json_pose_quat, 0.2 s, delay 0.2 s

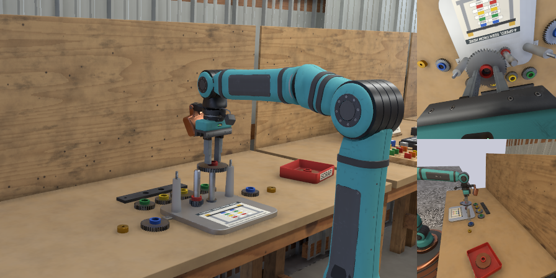R 581 -122 148, 0 0 -100, 4 100 0, 30. Camera -459 1051 525, 66 -73 -20, -74 -67 3
{"arm": {"position": [0.581, -0.122, 0.148], "rotation": [0.000, -0.019, -1.000, 0.002], "gripper": 0.030}}

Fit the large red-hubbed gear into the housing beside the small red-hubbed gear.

{"arm": {"position": [0.581, -0.123, 0.089], "gripper": 0.020}}
